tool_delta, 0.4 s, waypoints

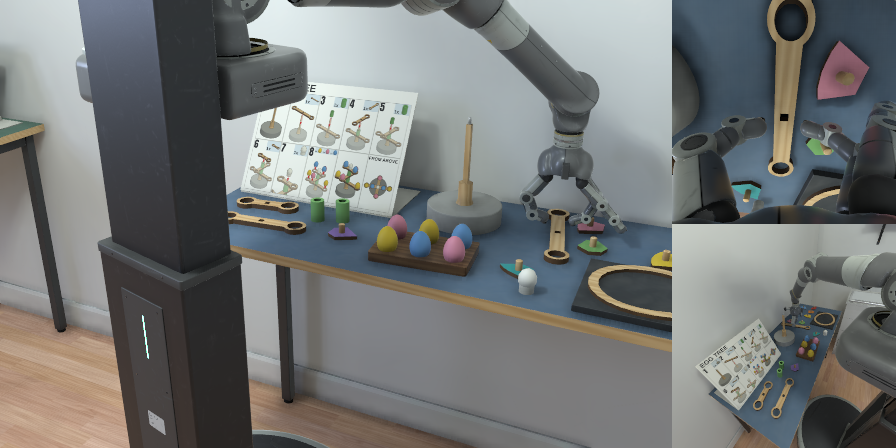R 478 633 1473, 0 100 0, 96 0 -27, 41, tips 0 -34 158, 30 118 163, 0 31 160, -30 125 157. Base. Camera 668, 0 39 92, 100 1 0

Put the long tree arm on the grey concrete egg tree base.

R500500508500500500501t500500500i500503497m500500500r500500500 B500500500
